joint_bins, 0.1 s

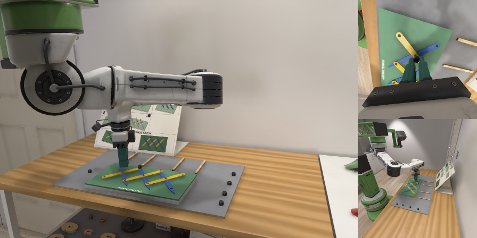R joints 41 83 -102 117 -102 83 -41, 671 113 68, 0 0 -100, 87 49 0, 13. Torso joints 415. Base. Camera -76 -484 461, 87 43 -25, 44 -90 -4

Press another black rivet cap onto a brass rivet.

128 128 127 128 127 128 128 0 128 128 128 128
